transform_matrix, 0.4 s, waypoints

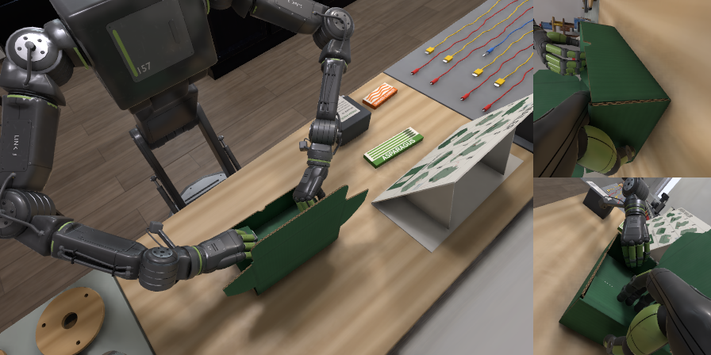R 481 -101 71, 1 23 -97, 6 97 23, 50, tips 15 15 125, 21 78 125, 4 81 125, -13 78 122, -28 80 109. L 515 128 29, 67 -5 -74, 5 100 -2, 4, tips 14 -31 124, 20 -49 125, 4 -50 123, -13 -50 122, -28 -51 109. Base. Camera 819 -171 807, -52 28 -81, 60 80 -10
right matrix: -0.998 0.060 0.006 0.481 0.060 0.972 0.227 -0.101 0.008 0.227 -0.974 0.071; gripper: 0.050; thumb: 0.015 0.015 0.125; index: 0.021 0.078 0.125; middle: 0.004 0.081 0.125; ring: -0.013 0.078 0.122; little: -0.028 0.080 0.109
left matrix: -0.743 0.050 0.667 0.515 0.021 0.998 -0.052 0.128 -0.669 -0.025 -0.743 0.029; gripper: 0.004; thumb: 0.014 -0.031 0.124; index: 0.020 -0.049 0.125; middle: 0.004 -0.050 0.123; ring: -0.013 -0.050 0.122; little: -0.028 -0.051 0.109
base: 0.000 0.000 0.000

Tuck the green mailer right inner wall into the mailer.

right matrix: -0.998 0.060 0.005 0.481 0.060 0.996 0.069 -0.106 -0.001 0.069 -0.998 0.058; gripper: 0.046; thumb: 0.015 0.021 0.125; index: 0.021 0.081 0.125; middle: 0.004 0.084 0.125; ring: -0.013 0.075 0.122; little: -0.027 0.073 0.109
left matrix: -0.742 0.047 0.669 0.515 0.016 0.998 -0.053 0.128 -0.670 -0.029 -0.742 0.030; gripper: 0.000; thumb: 0.018 -0.063 0.111; index: 0.020 -0.034 0.117; middle: 0.005 -0.046 0.121; ring: -0.011 -0.043 0.119; little: -0.027 -0.049 0.108
